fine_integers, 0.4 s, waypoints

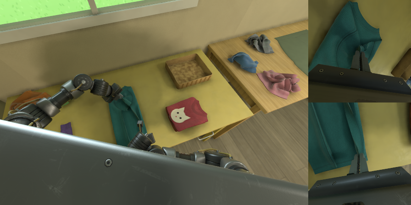R 281 100 832, 30 4 -95, 51 -85 13, 4. L 516 316 851, 39 -17 -91, 72 -56 41, 4. Base. Head 12 60. Camera 115 14 1562, 49 10 -87, 20 -98 0
28134,9959,83235,29380,8464,4719,401,51590,31551,85066,24839,12440,3919,384,0,0,0,2022,10498

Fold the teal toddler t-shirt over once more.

28024,10113,82678,29292,8345,4424,0,51305,32059,83057,24188,12982,3745,0,-1,0,-2,2009,10496
